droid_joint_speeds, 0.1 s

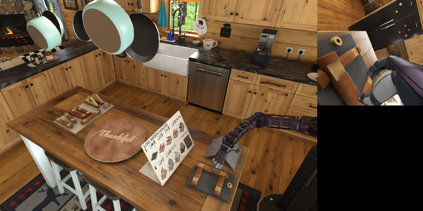R joints 58 71 -60 71 84 -35 -36, 575 -488 1009, 29 -31 -90, 89 43 14, 41, tips 12 13 105, 20 66 105, 6 66 106, -8 34 55, -18 32 50. Torso joints 732. Base. Camera 1368 -123 2043, -55 -61 -58, -74 68 -1

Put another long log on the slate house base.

[-0.11, -0.08, 0.27, -0.15, 0.86, -0.13, -0.96, 0.49, 0.000, 0.000, 0.000, 0.000, 0.000, 0.000, 0.000, 0.000, 0.000, 0.000, 0.000, 0.000, 0.000, 0.000, 0.000, 0.000, 0.000, 0.000, 0.00]
